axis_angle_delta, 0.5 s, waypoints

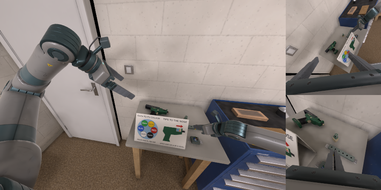R 672 -204 78, 58 33 -74, 49 -87 0, 5. L 501 225 419, 60 -32 -73, -67 -70 -24, 128. Base. Camera 141 27 635, 80 25 -55, 30 -96 0

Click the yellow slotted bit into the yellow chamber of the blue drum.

right position: -4.3 -3.6 -0.2; rotation: 0.38 0.88 0.29 0.2; gripper: 0.0
left position: 0.0 -0.1 0.0; rotation: 0.71 -0.53 0.46 0.1
base: 0.0 0.0 0.0
